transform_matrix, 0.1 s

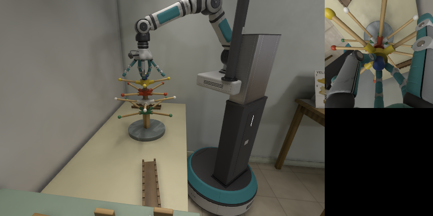R 242 574 378, 0 0 -100, 83 -56 0, 32, tips 0 -25 147, 110 -36 131, 14 19 147, -14 20 146, -110 -36 132. Base. Camera -560 1008 576, 75 -52 -41, -57 -82 0
matrix: 0.563 0.827 0.001 0.242 0.827 -0.563 -0.001 0.574 0.000 0.001 -1.000 0.378; gripper: 0.032; thumb: 0.000 -0.025 0.147; index: 0.110 -0.036 0.131; middle: 0.014 0.019 0.147; ring: -0.014 0.020 0.146; little: -0.110 -0.036 0.132
base: 0.000 0.000 0.000

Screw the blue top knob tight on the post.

matrix: 0.480 0.877 -0.002 0.242 0.877 -0.480 -0.002 0.573 -0.003 0.000 -1.000 0.377; gripper: 0.024; thumb: 0.000 -0.020 0.147; index: 0.112 -0.036 0.129; middle: 0.011 0.015 0.147; ring: -0.012 0.016 0.146; little: -0.113 -0.037 0.129
